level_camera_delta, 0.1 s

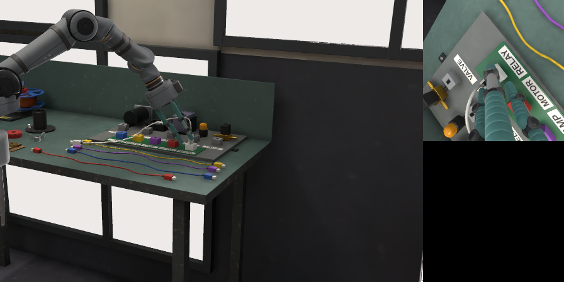R -70 494 1706, 51 86 2, -36 24 -90, 36. Base. Camera 555, 1 29 96, 100 -3 0

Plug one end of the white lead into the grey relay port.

R500500497500482500500
